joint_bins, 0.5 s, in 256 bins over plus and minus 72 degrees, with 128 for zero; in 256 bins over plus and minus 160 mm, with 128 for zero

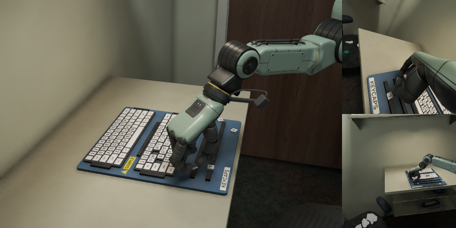R joints -70 17 82 -2 -62 3, 281 585 31, 0 0 -100, 39 92 -1, 2, tips 22 40 129, 25 69 131, 8 53 77, -13 51 67. Torso joints 728. Base. Camera -91 1157 537, 53 -70 -47, -80 -61 0

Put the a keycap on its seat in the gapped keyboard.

147 144 103 171 123 52 1 128 128 128 128 128 128 128 128 128 128 128 128 128 128 128 128
